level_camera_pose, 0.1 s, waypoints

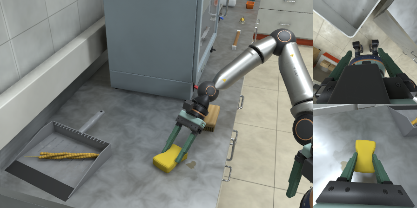R 49 714 779, -50 68 -54, -73 0 68, 44. L 301 540 437, 0 100 0, -46 0 89, 80. Camera 736, 0 56 83, 100 0 0
R512678445450568446427500568044 L575635359500600500454500589080

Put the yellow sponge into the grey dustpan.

R517679443450569447427500568042
